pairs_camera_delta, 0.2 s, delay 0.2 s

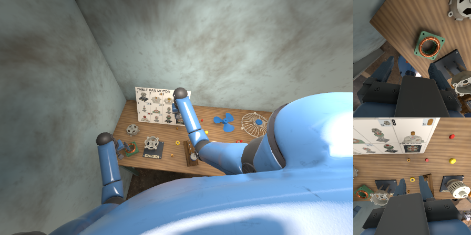R 20 -6 882, 0 54 84, 100 -5 3, 36. L -364 232 840, 0 54 84, 83 -48 30, 94. Base. Camera 1757, 0 -54 -84

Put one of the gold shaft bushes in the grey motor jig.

R: position x=+0 y=+1 z=-1 rotation rx=+0.1 ry=+0.0 rz=+0.0 | L: position x=+0 y=+1 z=-1 rotation rx=+0.1 ry=+0.0 rz=+0.0 | base forward=+17 left=-5 turn_left=+1.1
